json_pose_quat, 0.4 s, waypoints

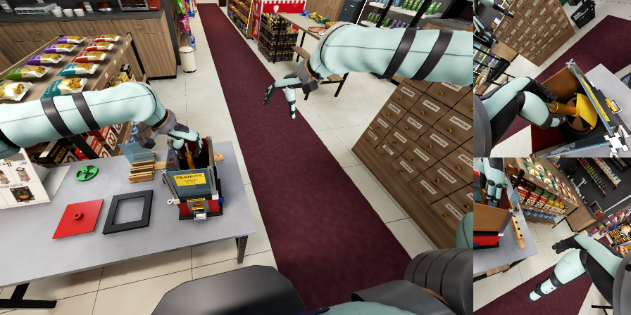R 510 -232 382, 0 0 -100, 87 50 0, 81, tips 13 -10 103, 18 89 104, 3 90 105. L 478 47 277, -2 15 -99, -22 96 15, 26, tips 13 -20 104, 18 -58 105, 4 -59 105. Base. Head -12 45. Camera 108 -17 668, 64 -15 -75, -21 -98 1
{"right": {"position": [0.510, -0.232, 0.382], "rotation": [0.000, -0.502, -0.865, -0.001], "gripper": 0.081, "thumb": [0.013, -0.010, 0.103], "index": [0.018, 0.089, 0.104], "middle": [0.003, 0.090, 0.105]}, "left": {"position": [0.478, 0.047, 0.277], "rotation": [0.004, 0.109, -0.991, -0.075], "gripper": 0.026, "thumb": [0.013, -0.020, 0.104], "index": [0.018, -0.058, 0.105], "middle": [0.004, -0.059, 0.105]}, "base": [0.000, 0.000, 0.000], "head": [-0.208, 0.787]}

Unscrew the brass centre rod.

{"right": {"position": [0.510, -0.233, 0.381]}, "left": {"position": [0.477, 0.046, 0.277], "rotation": [-0.024, -0.330, -0.941, -0.067], "thumb": [0.013, -0.019, 0.105], "middle": [0.004, -0.058, 0.105]}, "head": [-0.206, 0.787]}
